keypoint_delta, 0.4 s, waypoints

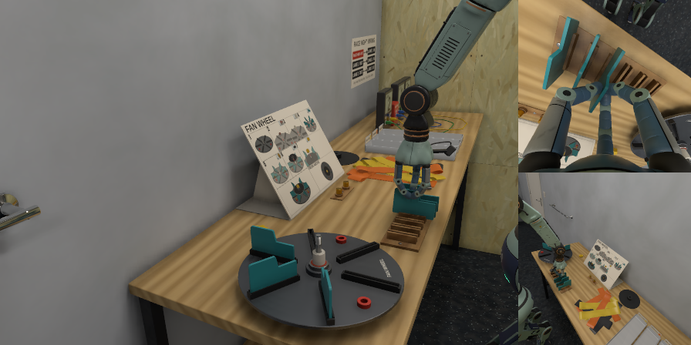R 377 442 1003, -1 100 0, -52 0 -85, 1, tips 0 -11 146, 6 4 145, -5 4 146. Base. Camera 529, -2 34 94, 100 6 0

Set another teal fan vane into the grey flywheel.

R495474492518500521486501481t500525484i473484477m527483474
